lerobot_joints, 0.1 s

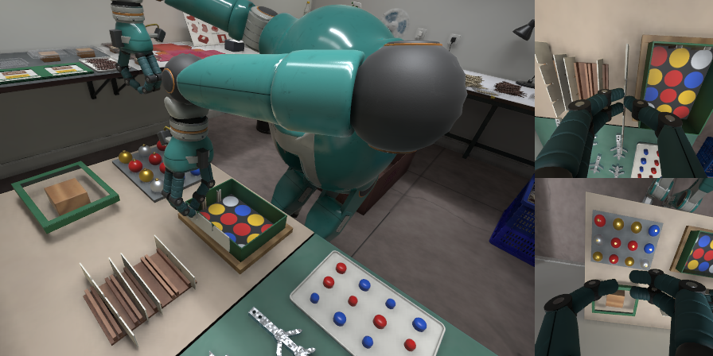R joints 116 75 -74 114 108 -93 -48, 445 -193 239, 0 0 -100, -41 91 0, 13, tips 0 -15 130, 12 15 130, -12 15 130. L joints 111 57 -86 113 -90 80 -87, 459 111 116, 7 5 -100, -97 -21 -8, 0, tips 0 8 145, 12 -7 146, -12 -6 146. Torso joints 415. Base. Camera 601 502 478, -52 -63 -58, -81 58 10
{"right_j1.pos": 116.3, "right_j2.pos": 74.9, "right_j3.pos": -74.3, "right_j4.pos": 114.1, "right_j5.pos": 107.6, "right_j6.pos": -92.6, "right_j7.pos": -48.4, "right_grip.pos": 10, "right_thumb_x.pos": 0.0, "right_thumb_y.pos": -15.5, "right_thumb_z.pos": 129.7, "right_index_x.pos": 11.5, "right_index_y.pos": 14.6, "right_index_z.pos": 130.5, "right_middle_x.pos": -11.5, "right_middle_y.pos": 14.6, "right_middle_z.pos": 130.5, "left_j1.pos": 111.5, "left_j2.pos": 57.2, "left_j3.pos": -85.5, "left_j4.pos": 113.4, "left_j5.pos": -90.0, "left_j6.pos": 80.4, "left_j7.pos": -87.2, "left_grip.pos": 0, "left_thumb_x.pos": 0.0, "left_thumb_y.pos": 7.8, "left_thumb_z.pos": 144.6, "left_index_x.pos": 11.5, "left_index_y.pos": -6.6, "left_index_z.pos": 146.1, "left_middle_x.pos": -11.5, "left_middle_y.pos": -6.3, "left_middle_z.pos": 146.4, "t1.pos": 415.5, "forward.pos": 0.0, "left.pos": 0.0, "turn_left.pos": 0.0}

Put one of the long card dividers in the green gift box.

{"right_j1.pos": 116.1, "right_j2.pos": 74.8, "right_j3.pos": -74.4, "right_j4.pos": 114.1, "right_j5.pos": 107.5, "right_j6.pos": -92.4, "right_j7.pos": -48.4, "right_grip.pos": 10, "right_thumb_x.pos": 0.0, "right_thumb_y.pos": -15.4, "right_thumb_z.pos": 129.7, "right_index_x.pos": 11.5, "right_index_y.pos": 14.7, "right_index_z.pos": 130.4, "right_middle_x.pos": -11.5, "right_middle_y.pos": 14.7, "right_middle_z.pos": 130.4, "left_j1.pos": 113.1, "left_j2.pos": 55.6, "left_j3.pos": -86.8, "left_j4.pos": 121.6, "left_j5.pos": -90.1, "left_j6.pos": 80.7, "left_j7.pos": -77.4, "left_grip.pos": 0, "left_thumb_x.pos": 0.0, "left_thumb_y.pos": -1.6, "left_thumb_z.pos": 139.9, "left_index_x.pos": 11.5, "left_index_y.pos": -0.1, "left_index_z.pos": 143.1, "left_middle_x.pos": -11.5, "left_middle_y.pos": 1.3, "left_middle_z.pos": 143.3, "t1.pos": 416.4, "forward.pos": -0.2, "left.pos": -0.1, "turn_left.pos": 0.0}
